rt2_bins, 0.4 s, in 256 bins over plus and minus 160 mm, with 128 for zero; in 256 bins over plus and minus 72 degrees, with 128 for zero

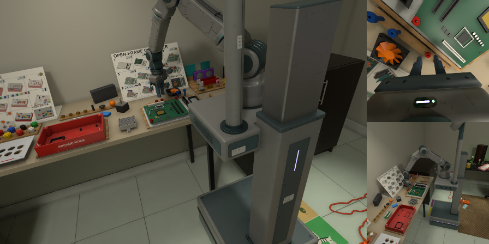R 533 264 54, 1 0 -100, -69 73 0, 30. Base. Camera -582 492 544, 81 -25 -52, -35 -93 -11

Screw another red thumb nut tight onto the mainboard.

0 127 128 114 128 128 128 185 128 128 128
